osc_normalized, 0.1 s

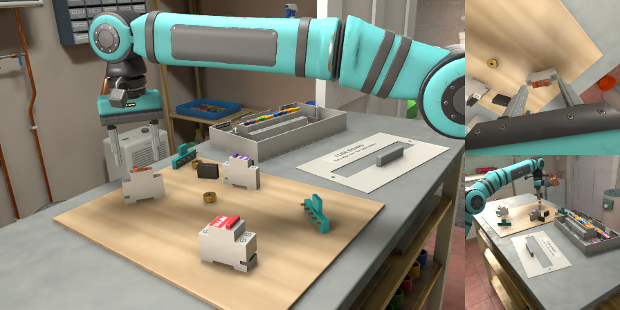R 891 416 102, 0 0 -100, 52 86 0, 61. Base. Camera 236 829 377, 65 -67 -35, -73 -68 -6

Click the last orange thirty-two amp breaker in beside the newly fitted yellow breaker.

[-0.004, -0.003, -0.037, 0.000, 0.000, 0.000, -0.10, 0.000, 0.000, 0.000]
